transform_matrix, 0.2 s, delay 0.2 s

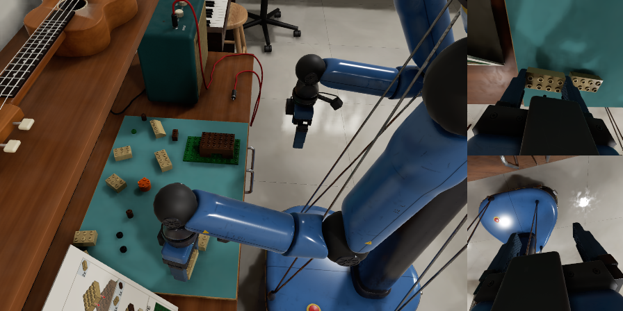R 191 -216 741, 0 0 -100, 0 -100 0, 94. L 453 222 755, 0 0 -100, -18 -98 0, 62. Base. Camera 331 558 1510, 4 -65 -76, -100 -8 1
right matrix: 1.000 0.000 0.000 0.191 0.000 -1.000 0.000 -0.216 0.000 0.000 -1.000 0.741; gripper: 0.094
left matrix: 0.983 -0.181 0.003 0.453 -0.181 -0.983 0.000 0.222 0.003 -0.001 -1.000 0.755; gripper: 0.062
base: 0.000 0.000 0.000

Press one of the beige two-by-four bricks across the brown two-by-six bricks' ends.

left matrix: 0.991 -0.137 -0.001 0.478 -0.137 -0.991 0.002 0.137 -0.001 -0.002 -1.000 0.778; gripper: 0.051
